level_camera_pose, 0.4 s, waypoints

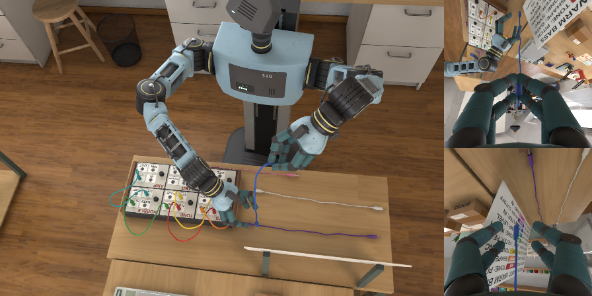R -19 1177 419, 59 75 -31, 46 0 89, 46, tips 19 -31 131, 19 31 131, -19 31 131, -19 -31 131. L 68 852 427, -62 74 -25, 38 0 -93, 0, tips 19 4 131, 19 -7 131, -19 -8 130, -19 10 130. Base. Camera 1383, -7 87 48, 100 8 0
R495794355559575469546500589046t500500500i500500500m500500500r500500500 L517713357438574475538500407000t500500500i500500500m500500500r500500500 B500500500

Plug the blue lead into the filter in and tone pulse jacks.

R498794353559575469547500588033t500510500i500490500m500490500r500510500 Lt499491496i500514493m500511495r500490496
